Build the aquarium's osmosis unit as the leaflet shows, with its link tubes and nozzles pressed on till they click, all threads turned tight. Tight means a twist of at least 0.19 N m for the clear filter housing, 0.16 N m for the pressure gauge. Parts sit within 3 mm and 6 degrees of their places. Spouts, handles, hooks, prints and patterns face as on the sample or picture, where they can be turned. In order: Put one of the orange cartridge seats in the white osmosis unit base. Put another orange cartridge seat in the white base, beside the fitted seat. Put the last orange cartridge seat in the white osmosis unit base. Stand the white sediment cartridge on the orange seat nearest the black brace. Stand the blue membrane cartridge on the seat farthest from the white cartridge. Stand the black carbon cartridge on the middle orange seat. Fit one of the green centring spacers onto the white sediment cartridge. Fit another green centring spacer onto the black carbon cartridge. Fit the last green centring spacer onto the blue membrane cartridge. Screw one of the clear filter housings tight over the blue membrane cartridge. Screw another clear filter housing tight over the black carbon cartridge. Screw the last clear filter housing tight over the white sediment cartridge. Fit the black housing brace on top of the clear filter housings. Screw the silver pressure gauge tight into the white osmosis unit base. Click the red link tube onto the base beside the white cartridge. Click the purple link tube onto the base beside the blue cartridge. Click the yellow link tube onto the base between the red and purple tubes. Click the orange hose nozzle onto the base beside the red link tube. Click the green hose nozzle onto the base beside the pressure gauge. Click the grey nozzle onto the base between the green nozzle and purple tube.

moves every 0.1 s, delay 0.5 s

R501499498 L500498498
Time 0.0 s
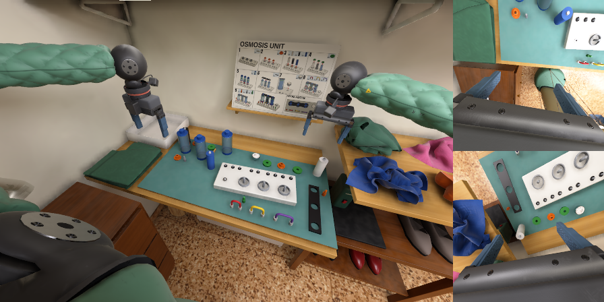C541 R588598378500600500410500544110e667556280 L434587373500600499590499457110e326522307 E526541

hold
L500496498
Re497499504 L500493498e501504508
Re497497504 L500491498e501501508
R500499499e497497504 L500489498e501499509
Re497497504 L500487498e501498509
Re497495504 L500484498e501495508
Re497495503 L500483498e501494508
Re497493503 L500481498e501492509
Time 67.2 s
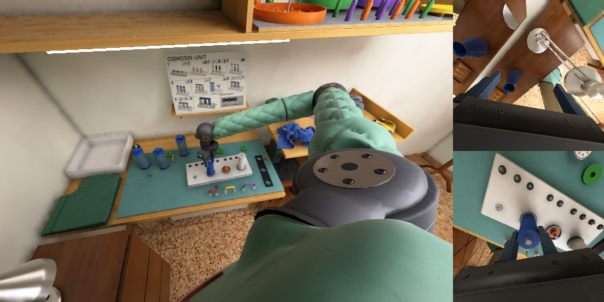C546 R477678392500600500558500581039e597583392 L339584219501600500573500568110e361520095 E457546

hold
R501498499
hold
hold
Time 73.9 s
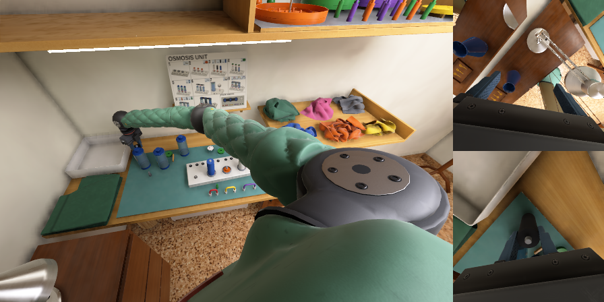C546 R367686427500600500535500594038e482598384 L340584219501600500573499568110e364519094 E457546

R521448496
R528451494
R538459492499499500500
R545469490499498500500
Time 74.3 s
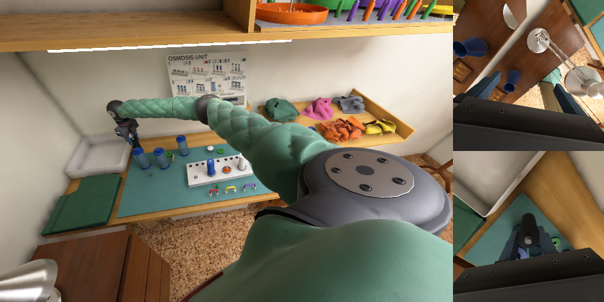C546 R368666427500600500535500594038e489589390 L340584219501600500573499568110e364519094 E457546

R551478489499498500500
R555486488499498500500
R556495488499497499500
R557500487500496499500e547498506
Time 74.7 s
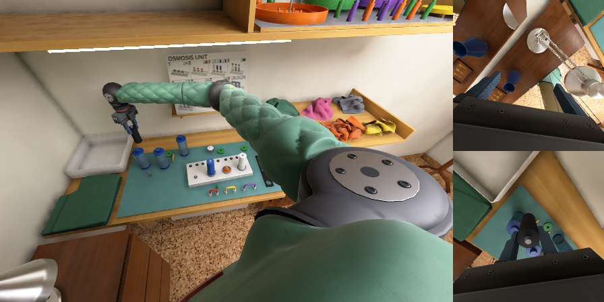C546 R381645424500600500534500594038e504580398 L340584219501600500573499568110e364519094 E457546

R557503487500496500500
R556504488499496500500
R556505487499496499500
R555504487499496499500
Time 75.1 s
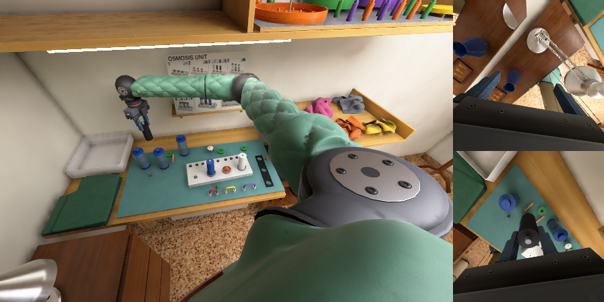C546 R403640419500600500530500595038e527578404 L340584219501600500573499568110e363519094 E457546

R556504488499496500500
R556505488499496500500
R556505488499496500500
R556504488500496500500e546493490
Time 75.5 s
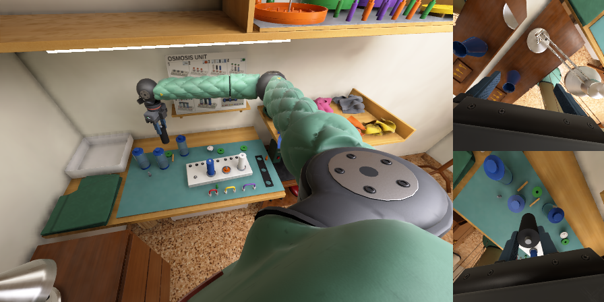C546 R423642414500600500525500597038e550577405 L339584219501600500573499568110e363519094 E457546

R555504488500496500500e544490489
R556504487499496499500
R556504487499497500500
R556504488500497500500
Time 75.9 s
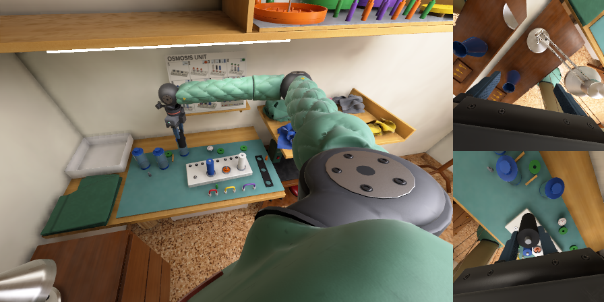C546 R447644409500600500519500598038e573576401 L339584219501600500573499568110e363519094 E457546

R554506488500497500500
R554510488500497499500
R547520489
R539531490499499500504
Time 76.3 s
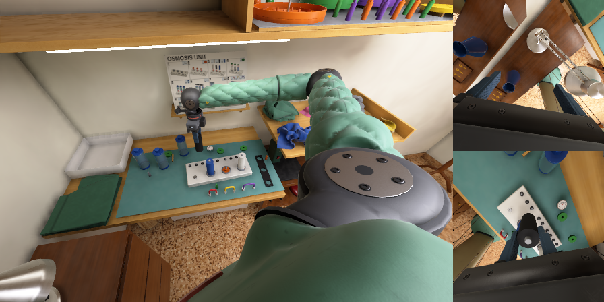C546 R470646404500600500514500599038e595571395 L339584219501600500573499568110e362519095 E457546

R526537494
R515535496
R506526498
R502515499
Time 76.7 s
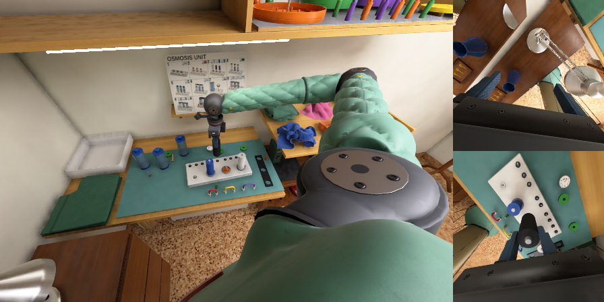C546 R493653399501600500510500599038e613567386 L339584219501600500573500568110e361520095 E457546

R501507499
R501502498
R501500498
hold
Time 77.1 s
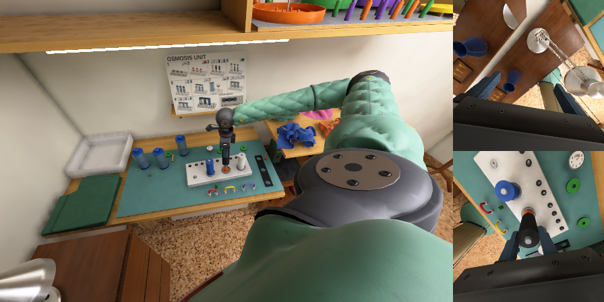C546 R499667398500600499510501600038e617569383 L338584220501600500573500568110e361520095 E457546

hold
hold
hold
hold
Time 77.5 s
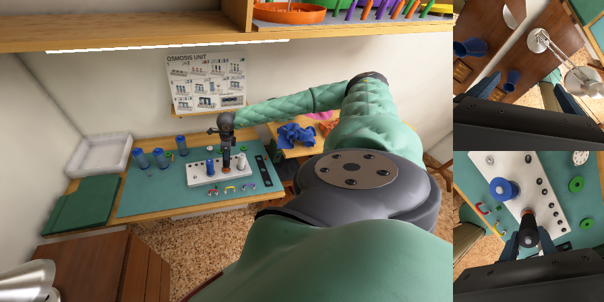C546 R499668398500600499510501600038e617569383 L339584219501600500573500568110e361520095 E457546

R499498499
R499499499
hold
hold
hold
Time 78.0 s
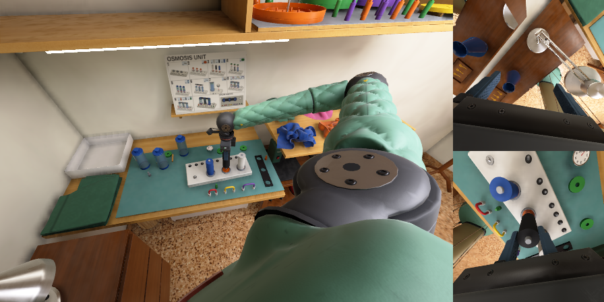C546 R499668398500600499510501600038e617569383 L338584220501600500573500568110e361520095 E457546

hold
hold
hold
R501503500e496500503
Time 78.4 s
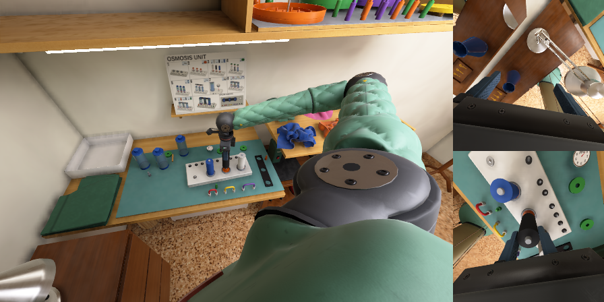C546 R499669398500600499510501600038e616570384 L339584219501600500573500568110e361520095 E457546

R502509500e494500504
R501512500e493504504
R501512500501501500500
R501510499501508500500
R501507499500515500500
R501504499500518500500
R501502499500517500500
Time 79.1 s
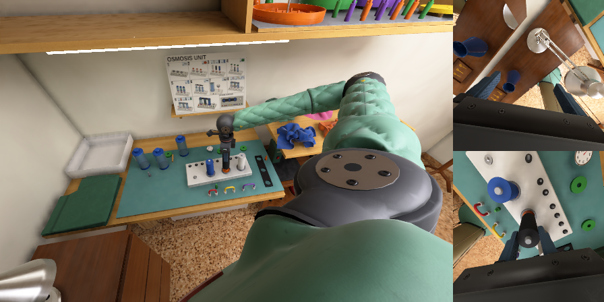C546 R499673398500600499510501600038e615570384 L339585220501600500573500568110e361520095 E457546

R500500499500510500500
hold
hold
hold
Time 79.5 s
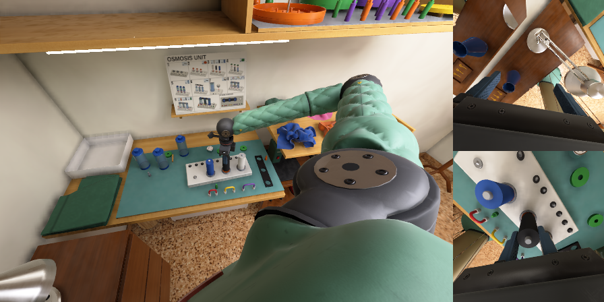C546 R499677398500600499531500595038e614572384 L339585219501600500573500568110e361520095 E457546

R501501499500508500500
R501504499500516500500
R501504499500519500500
R501502500501517500500
R501499500501510500500
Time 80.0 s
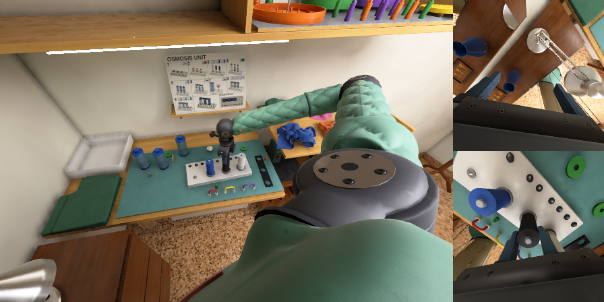C546 R499677398501600499536500593038e614572384 L339585219501600500573500568110e361520095 E457546

R501499500500504500500
hold
hold
R501500499500500500510
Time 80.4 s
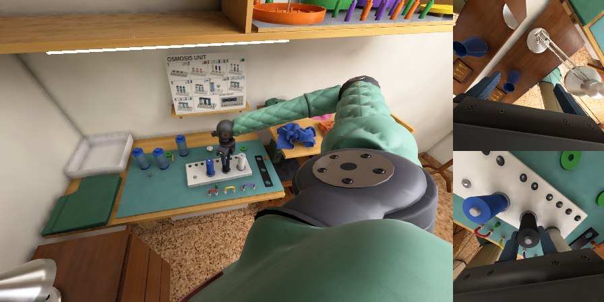C546 R499679398500600499556501583038e614573384 L339585219501600500573500568110e361520095 E457546

hold
hold
hold
hold
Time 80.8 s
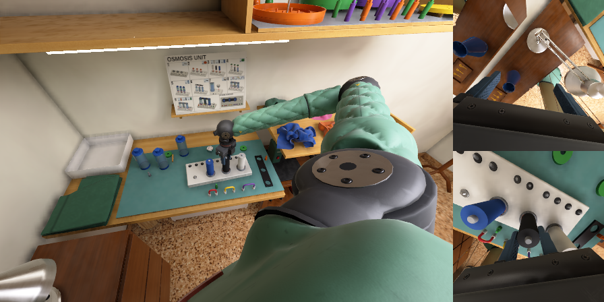C546 R499679398500600499561500579038e614574385 L339585220501600500573500568110e361520095 E457546

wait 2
R500490500
R500480502500500500519
R499473508
R497474516
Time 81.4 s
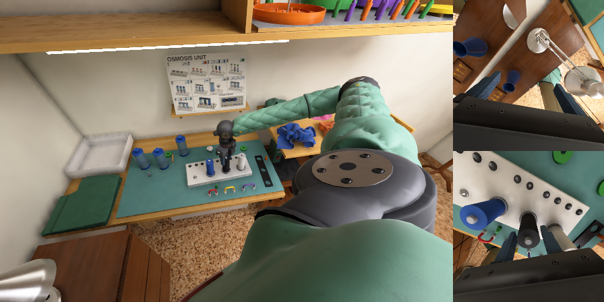C546 R499679398500600499561500579048e614574384 L339585219501600500573500568110e361520095 E457546

R495487527
R492502537e482504511
R490513543501500500500
R490518544
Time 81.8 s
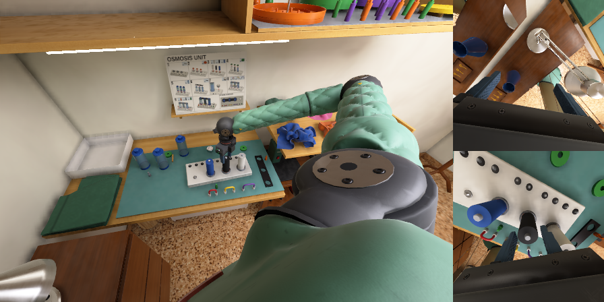C546 R498672399500600499561500579061e615572384 L339585219501600500573500568110e361520095 E457546

R491521544
R491521543
R491523542
R493524537
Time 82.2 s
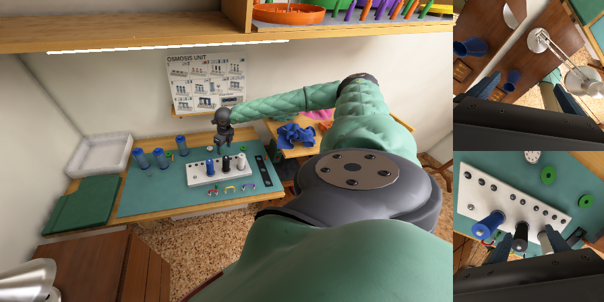C546 R495671415500600499561500579067e610572387 L338584220501600500573500568110e361520095 E457546

R495525526
R497524514
R499519505
R501511501501500501500
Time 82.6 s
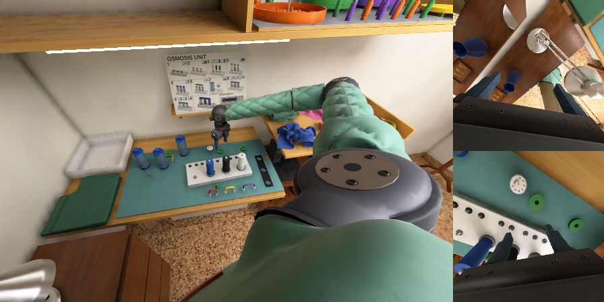C546 R490683435501600499561500579067e600578391 L339584219501600500573500568110e362520095 E457546

R501505499
R501502499
hold
hold
